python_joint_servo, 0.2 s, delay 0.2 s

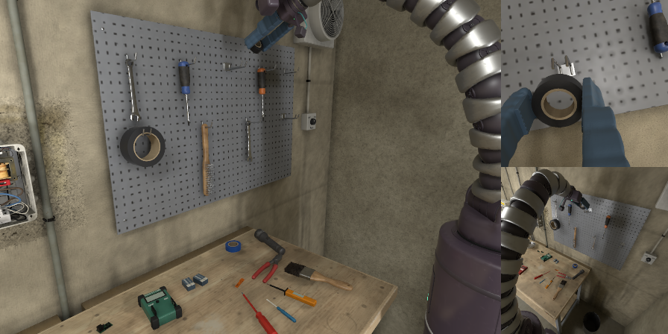R joints -33 6 9 9 -31 20 13, 732 106 756, 87 8 -48, -7 100 4, 60. Torso joints 339. Camera 21 874 595, 66 -71 -24, -73 -68 0
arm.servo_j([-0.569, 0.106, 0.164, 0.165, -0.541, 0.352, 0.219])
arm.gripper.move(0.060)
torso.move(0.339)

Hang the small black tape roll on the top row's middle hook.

arm.servo_j([-0.562, 0.108, 0.160, 0.166, -0.545, 0.344, 0.231])
arm.gripper.move(0.046)
